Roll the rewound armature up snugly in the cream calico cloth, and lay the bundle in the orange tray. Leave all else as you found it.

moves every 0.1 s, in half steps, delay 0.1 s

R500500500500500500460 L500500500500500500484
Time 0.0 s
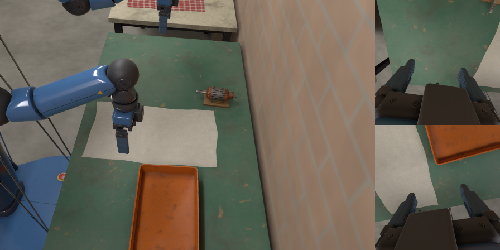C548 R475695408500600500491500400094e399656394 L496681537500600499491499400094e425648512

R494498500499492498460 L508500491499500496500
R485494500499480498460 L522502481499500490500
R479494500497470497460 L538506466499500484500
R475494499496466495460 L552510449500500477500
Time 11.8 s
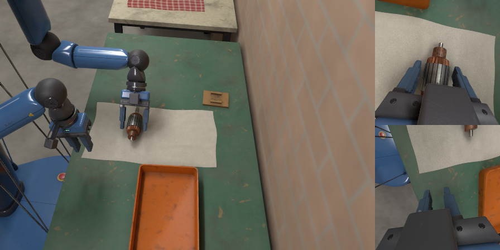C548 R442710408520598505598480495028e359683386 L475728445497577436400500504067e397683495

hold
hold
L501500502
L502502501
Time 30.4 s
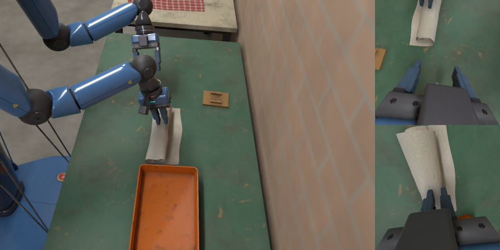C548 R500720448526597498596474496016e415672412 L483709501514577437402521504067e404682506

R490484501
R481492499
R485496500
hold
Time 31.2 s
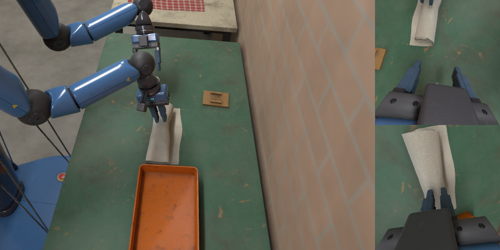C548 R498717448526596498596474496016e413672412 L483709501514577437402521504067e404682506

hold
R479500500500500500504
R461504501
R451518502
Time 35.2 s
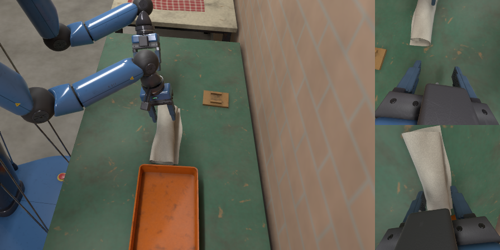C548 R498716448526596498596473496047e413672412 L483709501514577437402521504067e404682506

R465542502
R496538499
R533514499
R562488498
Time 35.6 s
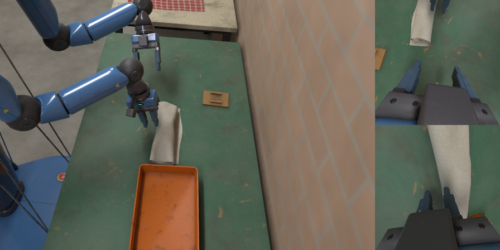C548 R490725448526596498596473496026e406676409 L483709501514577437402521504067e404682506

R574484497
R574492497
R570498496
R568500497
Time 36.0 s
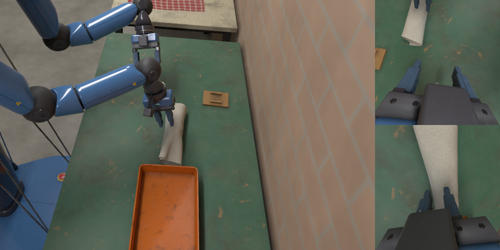C548 R505722448527596498596473496026e418669413 L483709501514577437402521504067e404682506

R570498496
R567494495501500502497
R555494496500500500509
R537500498
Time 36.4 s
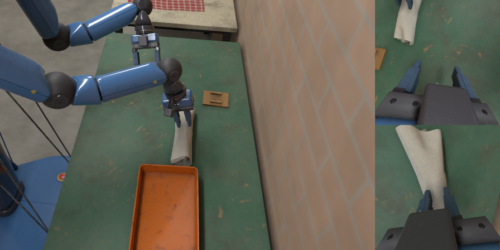C548 R520720447526597498596474496026e432658416 L483709501514577437402521504067e404682506

R521502500
R510500499500500500540
R500492500500500500540
R492482500500500500540
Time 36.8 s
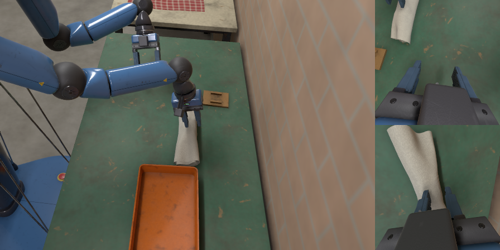C548 R525719447526597498596474496040e437652417 L483709501514577437402521504067e404682506

R477478500
R463480502
R463484502
R471488500
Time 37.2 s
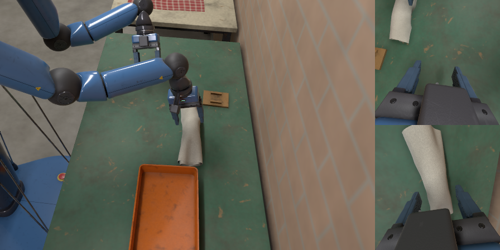C548 R521716447526597498596474496080e432658416 L484709501513577437402521504067e404682506

hold
R496500499500500500500
R500500500
hold
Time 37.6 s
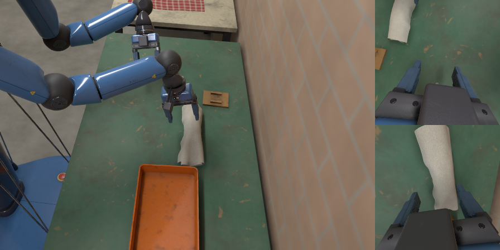C548 R517714447526596498596474496080e429661415 L483709501514577437402521504067e404682506

hold
hold
hold
hold
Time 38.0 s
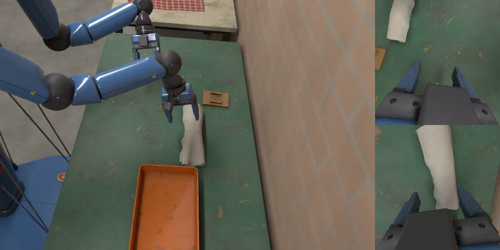C548 R517714447526597498596474496080e429661415 L483709501514577437402521504067e404682506

hold
hold
hold
hold
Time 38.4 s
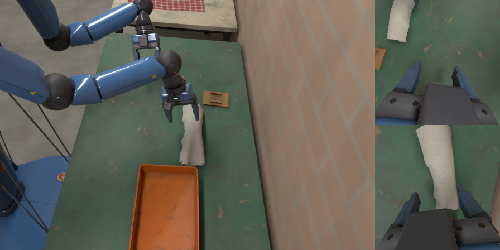C548 R517714447526597498596474496080e429661415 L483709501514577437402521504067e404682506

hold
R515508500
R529520498
R533528499
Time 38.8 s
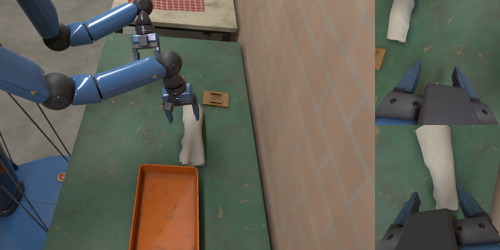C548 R518715447526597498596474496080e430660416 L483709501514577437402521504067e404682506

R527536498
R518540499
R515542500
R513538500
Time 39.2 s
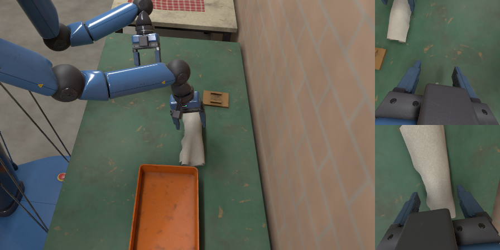C548 R524723447526597498597474496080e436653417 L484709501514577437402521504067e404682506

R509532502500500500480
R504522501
R502512499
hold
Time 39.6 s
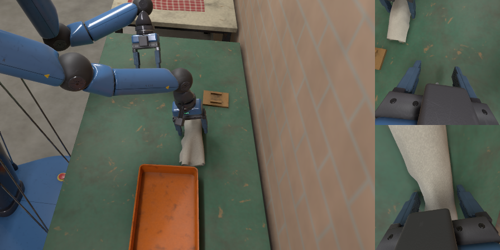C548 R526730447526597498597474496080e442646419 L483709501514577437402521504067e404682506

hold
hold
R500500500499500498490
R498500501499500498490
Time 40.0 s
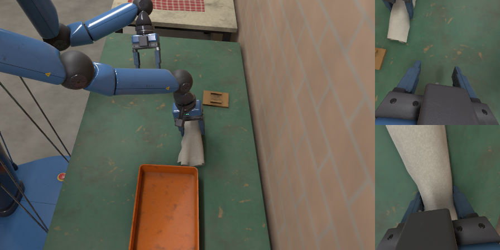C548 R526731447526597498597474496060e443645419 L483709501514577437402521504067e404682506

R496502501500500500490
R498502501501500502490
R498498499501500502490
R498484499
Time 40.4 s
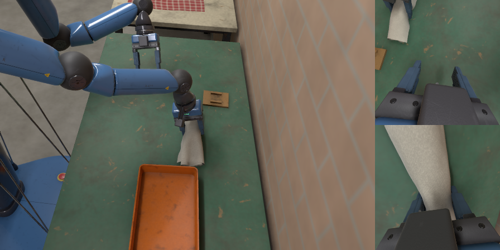C548 R527731447527596498596473496053e442645419 L483709501514577437402521504067e404682506

R498466501
R502440499
R502422499
R496410495
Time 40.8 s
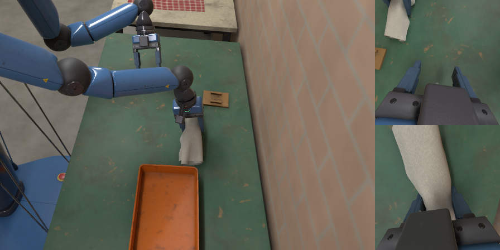C548 R526725447525597498597475496053e439650418 L484709501513577437402521504067e404682507

R495414491
R497434490
R498456492
R499474496
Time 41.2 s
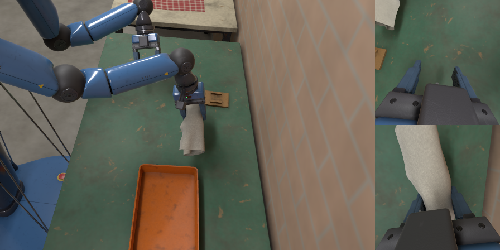C548 R526709445526597498597474496053e437654416 L484709501513577437402521504067e404682506

hold
R498492501
hold
hold
hold
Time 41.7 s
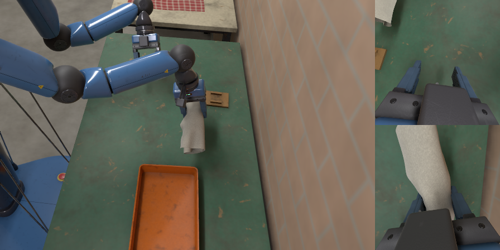C548 R526707445526597498597474496053e436654416 L484709501513577437402521504067e404682506

R497492497
R495492483
R493492462500500500500
R490492436501498502500
R485494413
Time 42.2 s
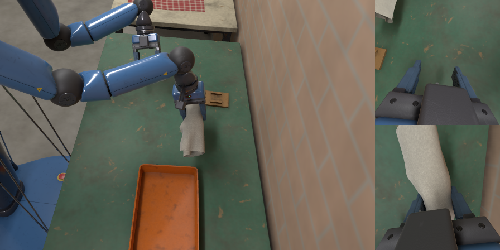C548 R525707441526597498597474496053e435656413 L484709501513577437402521504067e404682506

R481492401501500502500
R481492399499500502500
R483490399499500502500
R483492399499498504500
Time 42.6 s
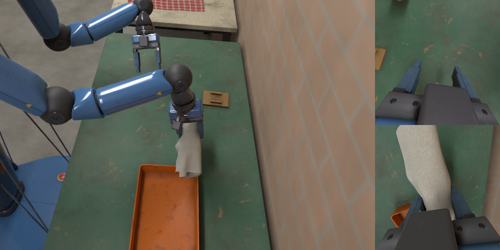C548 R522707420524597498597476497053e431663403 L484709501513577437402521504067e404682506

R483492401
R483492399499500502500
R480492397499500502500
R483490399501500502500
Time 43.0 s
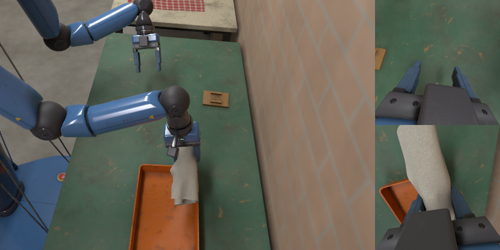C548 R519706397521598498598479498053e428666393 L484709501513577437402521504067e404682506

R481492399501500504500
R482498403499498504500
R482522418
R480546439
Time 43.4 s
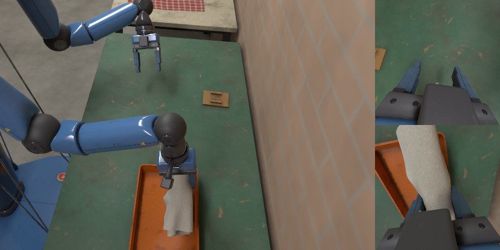C548 R515707374518598499598482498053e427667384 L484709501513577437402521504067e404682506

R479562464
R479566485
R478560496
R479548500
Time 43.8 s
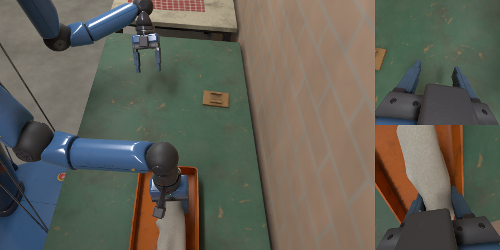C548 R511721365518598499598482498053e422670381 L484709501513577437402521504067e404682506

R480530502500500500500
R484520501500500500519
R490508501
hold
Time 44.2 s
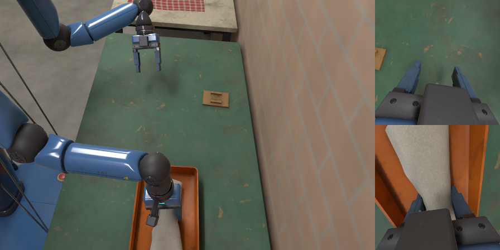C548 R507729365519598499598481498053e418672381 L484709501514577437402521504067e404681506

hold
hold
hold
hold
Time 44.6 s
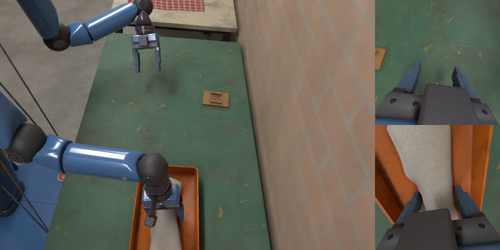C548 R506730365518598499598482498072e417673381 L483709501514577437402521504067e404682506

hold
hold
hold
R496480499
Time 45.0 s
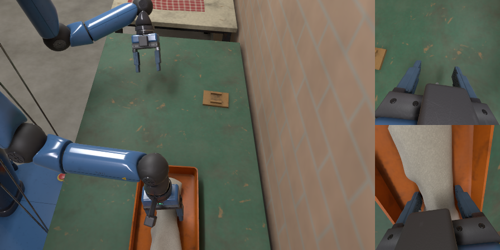C548 R506730365518598499598482498072e417673381 L483709501514577437402521504067e404682506

R492460500
R488444501
R487434504
R482428509
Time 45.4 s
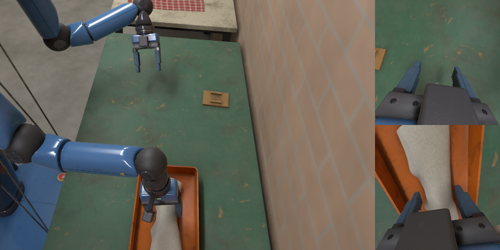C548 R505723365518598499598482498072e416673381 L483709501514577437402521504067e404682506

R479430514
R481444514
R485460513
R492480507
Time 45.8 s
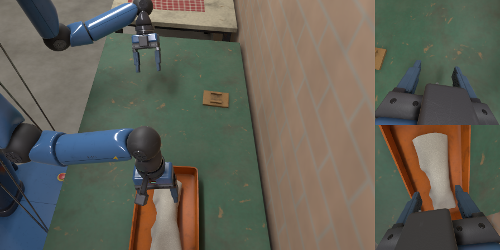C548 R501708368518598499598482499072e415674382 L483709501514577437402521504067e404682506

R496494501
hold
R500500500
hold
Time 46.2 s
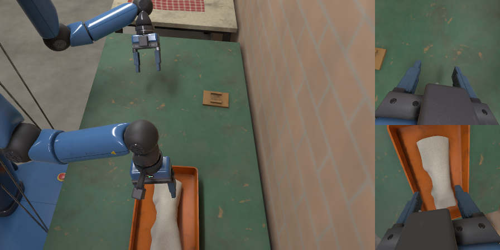C548 R500705369518598499598482499072e415674383 L483709501514577437402521504067e404682506

hold
hold
hold
hold
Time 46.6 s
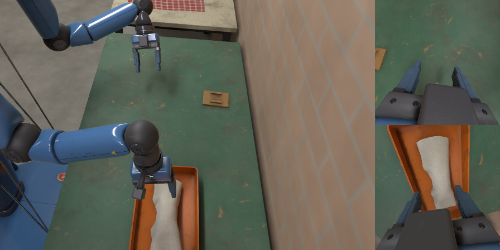C548 R500705369518598499598482499072e415674383 L483709501514577437402521504067e404682506

hold
hold
hold
hold
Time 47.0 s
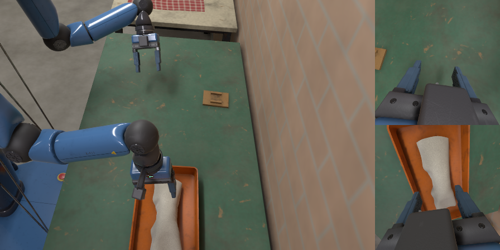C548 R500705369518598499598482499072e415674383 L483709501514577437402521504067e404682506

done
